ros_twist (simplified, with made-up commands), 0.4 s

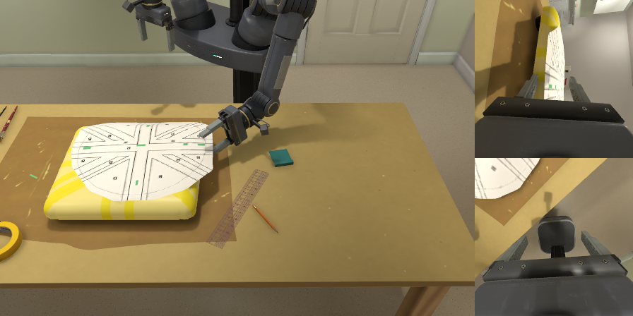R 415 2 988, 0 0 -100, 0 -100 0, 110. L 589 337 841, 94 -27 -20, 15 -19 97, 63. Camera 1275 929 1626, -60 -42 -68, -58 82 0

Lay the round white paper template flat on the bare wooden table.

right_twist: {linear: {x: 0.000, y: 0.000, z: 0.000}, angular: {x: 0.00, y: 0.00, z: 0.00}}
right_gripper: {position: 0.110}
left_twist: {linear: {x: 0.006, y: -0.001, z: -0.001}, angular: {x: 0.00, y: 0.00, z: 0.00}}
left_gripper: {position: 0.023}
